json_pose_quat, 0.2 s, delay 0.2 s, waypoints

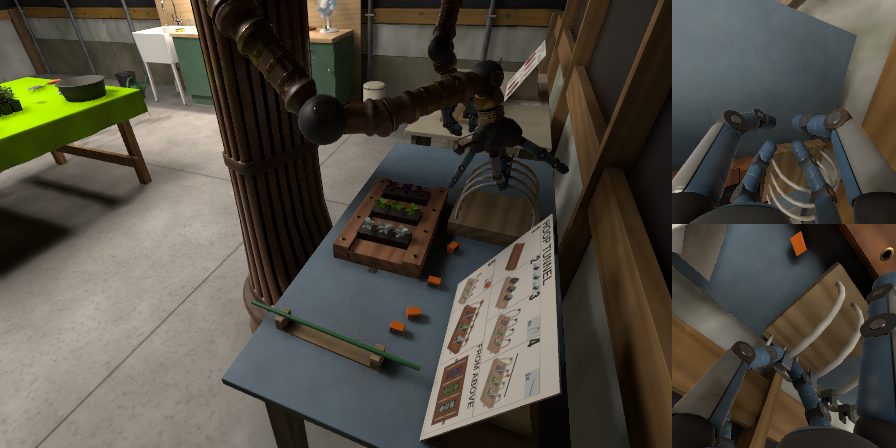R 703 187 994, 32 11 -94, -34 94 0, 10, tips 0 -15 178, 141 0 162, 0 15 178, -143 0 160. L 430 464 999, 35 22 -91, 21 93 30, 39, tips 0 30 179, 29 0 179, 0 -29 179, -29 0 179. Base. Camera 1027 -750 1510, -59 55 -58, 70 71 -4
{"right": {"position": [0.703, 0.187, 0.994], "rotation": [0.169, -0.169, 0.970, 0.029], "gripper": 0.010, "thumb": [0.000, -0.015, 0.178], "index": [0.141, 0.000, 0.162], "middle": [0.000, 0.015, 0.178], "ring": [-0.143, 0.000, 0.160]}, "left": {"position": [0.430, 0.464, 0.999], "rotation": [0.160, 0.132, 0.969, 0.135], "gripper": 0.039, "thumb": [0.000, 0.030, 0.179], "index": [0.029, 0.000, 0.179], "middle": [0.000, -0.029, 0.179], "ring": [-0.029, 0.000, 0.179]}, "base": [0.000, 0.000, 0.000]}

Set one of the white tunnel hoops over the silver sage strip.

{"right": {"position": [0.704, 0.187, 1.009], "gripper": 0.000, "thumb": [0.000, 0.007, 0.163], "index": [0.131, 0.000, 0.170], "middle": [0.000, -0.016, 0.155], "ring": [-0.130, 0.000, 0.170]}, "left": {"position": [0.430, 0.463, 0.999], "rotation": [0.158, 0.135, 0.969, 0.133], "gripper": 0.038, "thumb": [0.000, 0.029, 0.179]}}
